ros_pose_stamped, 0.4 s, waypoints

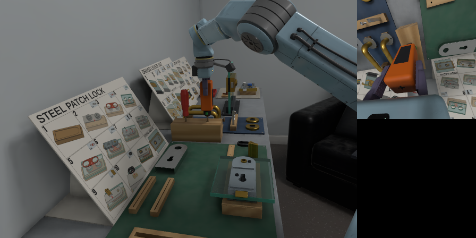R 676 -62 186, 0 0 -100, -50 87 0, 54. Base. Camera 122 612 403, 68 -65 -34, -71 -70 -8
pose: {position: {x: 0.6757, y: -0.0615, z: 0.1862}, orientation: {x: 0.257, y: -0.966, z: -0.001, w: 0.000}}
gripper: {position: 0.0536}
base: {forward: 0.0000, left: 0.0000, turn_left: 0.000}

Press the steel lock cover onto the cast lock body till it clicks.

pose: {position: {x: 0.6756, y: -0.0608, z: 0.1883}, orientation: {x: 0.257, y: -0.966, z: -0.001, w: 0.001}}
gripper: {position: 0.0716}
